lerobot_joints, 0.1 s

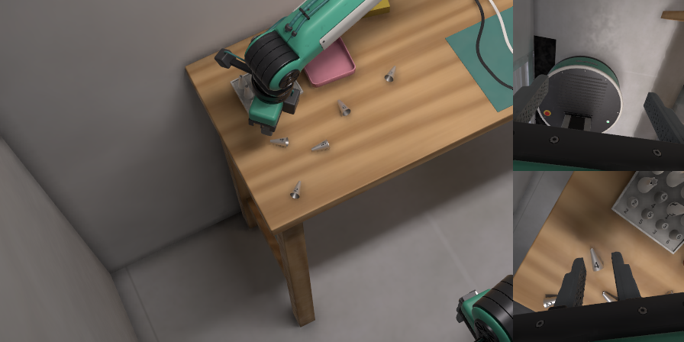R joints 45 62 -60 75 68 -71 -124, 595 -573 848, 8 -8 -99, -70 -72 1, 30. L joints 56 13 -74 98 -123 100 -103, 500 -37 929, 0 0 -100, 0 -100 0, 110. Torso joints 740. Camera 817 134 2186, -11 -42 -90, -90 43 -10
{"right_j1.pos": 45.2, "right_j2.pos": 61.8, "right_j3.pos": -60.3, "right_j4.pos": 74.5, "right_j5.pos": 67.8, "right_j6.pos": -70.8, "right_j7.pos": -124.4, "right_grip.pos": 27, "left_j1.pos": 55.9, "left_j2.pos": 12.5, "left_j3.pos": -74.2, "left_j4.pos": 97.7, "left_j5.pos": -122.5, "left_j6.pos": 100.4, "left_j7.pos": -102.5, "left_grip.pos": 100, "t1.pos": 739.7}

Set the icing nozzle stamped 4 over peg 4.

{"right_j1.pos": 47.5, "right_j2.pos": 57.5, "right_j3.pos": -60.1, "right_j4.pos": 65.8, "right_j5.pos": 74.1, "right_j6.pos": -76.0, "right_j7.pos": -135.8, "right_grip.pos": 27, "left_j1.pos": 55.9, "left_j2.pos": 12.5, "left_j3.pos": -74.2, "left_j4.pos": 97.7, "left_j5.pos": -122.5, "left_j6.pos": 100.4, "left_j7.pos": -102.5, "left_grip.pos": 100, "t1.pos": 739.7}
